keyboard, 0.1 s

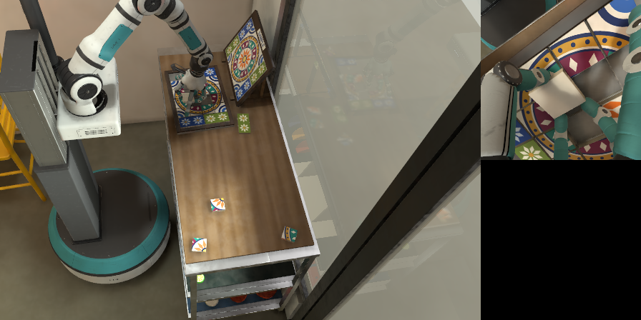R -95 1480 1288, -22 98 -2, 94 21 27, 54, tips 0 -35 146, 102 -33 138, 21 28 147, -20 28 146, -101 -33 138. Base. Camera 1539, 7 83 55, 100 -9 0

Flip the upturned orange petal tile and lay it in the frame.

> d3 r4 s8 q3 l1 x15 index -1 0 1
